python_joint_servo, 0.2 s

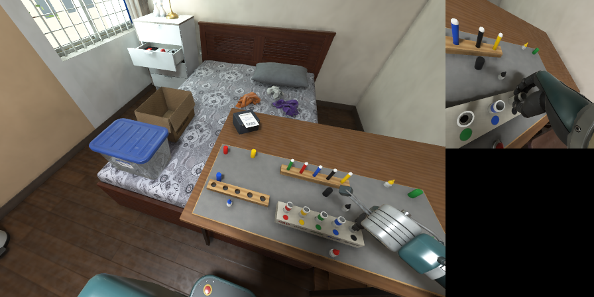R joints 14 73 -37 125 25 -82 94, 425 -345 870, 0 0 -100, 72 -69 0, 13, tips 15 34 124, 24 60 125, 6 62 125, -10 42 56, -22 41 51. Torso joints 727. Base. Camera 126 19 1446, 63 20 -75, 31 -95 0
arm.servo_j([0.237, 1.275, -0.654, 2.177, 0.445, -1.438, 1.636])
arm.gripper.move(0.013)
arm.move_thumb(0.015, 0.034, 0.124)
arm.move_index(0.024, 0.060, 0.125)
arm.move_middle(0.006, 0.062, 0.125)
arm.move_ring(-0.010, 0.042, 0.056)
arm.move_little(-0.022, 0.041, 0.051)
torso.move(0.727)
base.move(0.000, 0.000, 0.000)

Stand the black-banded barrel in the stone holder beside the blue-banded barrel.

arm.servo_j([0.220, 1.259, -0.666, 2.156, 0.414, -1.418, 1.643])
arm.gripper.move(0.000)
arm.move_thumb(0.016, 0.046, 0.121)
arm.move_index(0.023, 0.054, 0.124)
arm.move_middle(0.006, 0.056, 0.123)
arm.move_little(-0.021, 0.041, 0.051)
